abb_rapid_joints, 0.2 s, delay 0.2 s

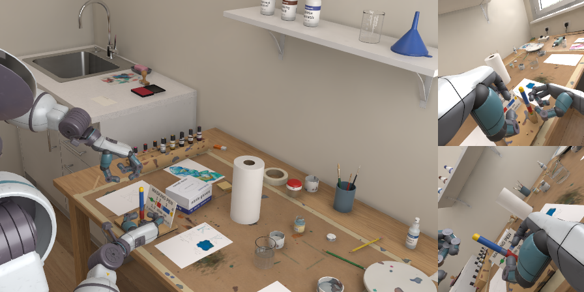R joints 31 15 -42 117 -39 -33 140, 636 128 864, 53 85 -4, 85 -53 -5, 14, tips 24 34 133, 26 83 135, 8 54 93. L joints 133 74 -116 128 70 -31 36, 619 203 966, 5 -26 -96, -84 50 -18, 13, tips 24 -34 133, 26 -82 136, 8 -54 93. Torso joints 421. Base. Camera -171 -1099 1854, 61 66 -44, 75 -66 5
T_ROB_R: MoveAbsJ [30.9,14.8,-42.5,116.9,-39.3,-33.5,140.2], vmax, fine, tool0;
T_ROB_R: g_MoveTo 14.3;
T_ROB_R: Set_thumb [24.4,33.7,132.9];
T_ROB_R: Set_index [26.0,82.6,135.4];
T_ROB_R: Set_middle [8.4,54.3,92.7];
T_ROB_L: MoveAbsJ [133.1,74.2,-115.8,128.2,69.9,-30.9,35.6], vmax, fine, tool0;
T_ROB_L: g_MoveTo 13.4;
T_ROB_L: Set_thumb [23.7,-34.3,133.3];
T_ROB_L: Set_index [25.9,-82.0,135.6];
T_ROB_L: Set_middle [8.3,-54.1,92.8];
Set_torso [420.8];
Set_base [0.0,0.0,0.0];

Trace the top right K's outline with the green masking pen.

T_ROB_R: MoveAbsJ [32.1,13.2,-43.1,115.2,-39.5,-33.8,139.9], vmax, fine, tool0;
T_ROB_R: g_MoveTo 14.5;
T_ROB_R: Set_thumb [24.5,33.5,132.9];
T_ROB_R: Set_index [26.3,82.6,135.4];
T_ROB_R: Set_middle [8.4,54.3,92.8];
T_ROB_L: MoveAbsJ [130.5,79.5,-115.7,128.9,67.8,-29.4,49.6], vmax, fine, tool0;
T_ROB_L: Set_thumb [23.8,-34.1,133.3];
T_ROB_L: Set_index [25.9,-81.9,135.6];
T_ROB_L: Set_middle [8.1,-53.9,92.4];
Set_base [-0.1,0.0,0.0];
